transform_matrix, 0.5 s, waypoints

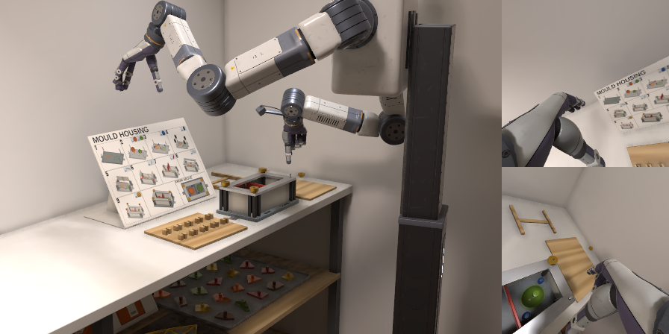R 355 -300 164, -2 -1 -100, 26 -97 1, 70, tips 15 -11 123, 15 105 124, 6 44 75, -10 40 66, -21 39 59. L 670 101 427, 0 0 -100, -100 5 0, 96, tips 15 12 123, 21 -106 124, 4 -106 125, -13 -107 122, -28 -104 102. Base. Camera -273 1722 666, 34 -91 -25, -94 -35 0
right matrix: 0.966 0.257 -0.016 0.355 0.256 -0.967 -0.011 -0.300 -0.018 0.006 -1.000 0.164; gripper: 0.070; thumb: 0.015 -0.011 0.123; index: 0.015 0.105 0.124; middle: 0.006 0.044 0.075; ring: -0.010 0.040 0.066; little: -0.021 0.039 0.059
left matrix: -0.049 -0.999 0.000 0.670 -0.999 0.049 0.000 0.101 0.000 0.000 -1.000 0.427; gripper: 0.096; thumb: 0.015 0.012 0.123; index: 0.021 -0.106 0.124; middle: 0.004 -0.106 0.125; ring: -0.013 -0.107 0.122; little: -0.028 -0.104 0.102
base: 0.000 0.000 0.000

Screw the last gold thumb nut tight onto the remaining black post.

right matrix: 0.787 0.594 -0.167 0.380 0.550 -0.798 -0.247 -0.413 -0.280 0.102 -0.955 0.125; gripper: 0.045; thumb: 0.015 0.004 0.125; index: 0.016 0.080 0.126; little: -0.022 0.039 0.059
left matrix: -0.049 -0.999 0.000 0.671 -0.999 0.049 0.001 0.100 -0.001 0.000 -1.000 0.427
